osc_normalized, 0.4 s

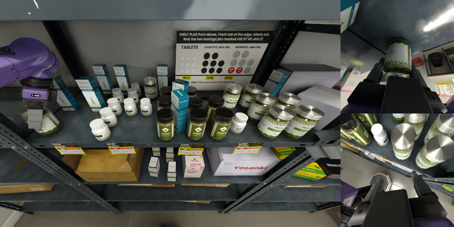R 311 -388 1305, 46 29 -84, 55 -83 1, 77. L 425 464 1285, -32 38 -87, -76 -65 0, 66. Base. Head 0 40. Camera 135 -1 1551, 77 0 -64, 0 -100 0

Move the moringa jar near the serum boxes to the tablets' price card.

[-0.018, -0.021, -0.017, 0.005, 0.003, 0.016, -0.64, -0.001, 0.000, 0.034, 0.000, 0.000, 0.000, -0.24, 0.000, 0.000, 0.000, 0.000, 0.000]
